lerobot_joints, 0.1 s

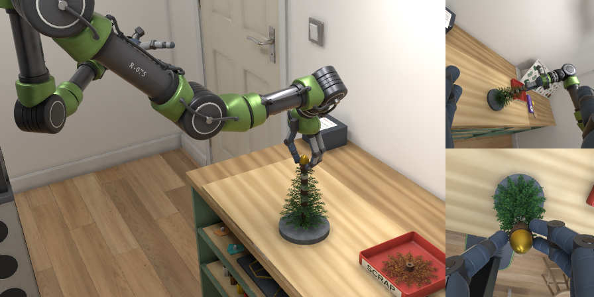R joints -5 36 55 38 -101 78, 651 -108 228, 1 -1 -100, 36 -93 1, 25, tips 0 -22 146, 12 19 147, -12 21 147. L joints 49 -12 113 113 -102 67, 448 288 427, 81 -54 -22, -19 -61 77, 126, tips 0 75 145, 12 -74 147, -12 -74 147. Torso joints 826. Base. Camera -58 -1266 1005, 34 81 -48, 91 -41 -6
{"right_j1.pos": -4.7, "right_j2.pos": 36.0, "right_j3.pos": 54.9, "right_j4.pos": 38.2, "right_j5.pos": -100.6, "right_j6.pos": 77.6, "right_grip.pos": 20, "right_thumb_x.pos": 0.0, "right_thumb_y.pos": -21.7, "right_thumb_z.pos": 145.5, "right_index_x.pos": 11.5, "right_index_y.pos": 19.3, "right_index_z.pos": 146.5, "right_middle_x.pos": -11.5, "right_middle_y.pos": 21.4, "right_middle_z.pos": 146.8, "left_j1.pos": 49.4, "left_j2.pos": -12.0, "left_j3.pos": 113.1, "left_j4.pos": 112.7, "left_j5.pos": -102.3, "left_j6.pos": 67.5, "left_grip.pos": 100, "left_thumb_x.pos": 0.0, "left_thumb_y.pos": 75.2, "left_thumb_z.pos": 145.4, "left_index_x.pos": 11.5, "left_index_y.pos": -74.1, "left_index_z.pos": 146.5, "left_middle_x.pos": -11.5, "left_middle_y.pos": -74.1, "left_middle_z.pos": 146.5, "t1.pos": 826.0, "forward.pos": 0.0, "left.pos": 0.0, "turn_left.pos": 0.0}

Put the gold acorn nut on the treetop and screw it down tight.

{"right_j1.pos": -6.5, "right_j2.pos": 44.7, "right_j3.pos": 39.3, "right_j4.pos": 28.4, "right_j5.pos": -112.0, "right_j6.pos": 48.2, "right_grip.pos": 16, "right_thumb_x.pos": 0.0, "right_thumb_y.pos": -17.7, "right_thumb_z.pos": 145.5, "right_index_x.pos": 11.5, "right_index_y.pos": 15.3, "right_index_z.pos": 146.5, "right_middle_x.pos": -11.5, "right_middle_y.pos": 16.4, "right_middle_z.pos": 146.8, "left_j1.pos": 49.5, "left_j2.pos": -12.0, "left_j3.pos": 113.1, "left_j4.pos": 112.7, "left_j5.pos": -102.3, "left_j6.pos": 67.5, "left_grip.pos": 100, "left_thumb_x.pos": 0.0, "left_thumb_y.pos": 75.2, "left_thumb_z.pos": 145.4, "left_index_x.pos": 11.5, "left_index_y.pos": -74.1, "left_index_z.pos": 146.5, "left_middle_x.pos": -11.5, "left_middle_y.pos": -74.1, "left_middle_z.pos": 146.5, "t1.pos": 826.0, "forward.pos": 0.1, "left.pos": 0.0, "turn_left.pos": 0.0}
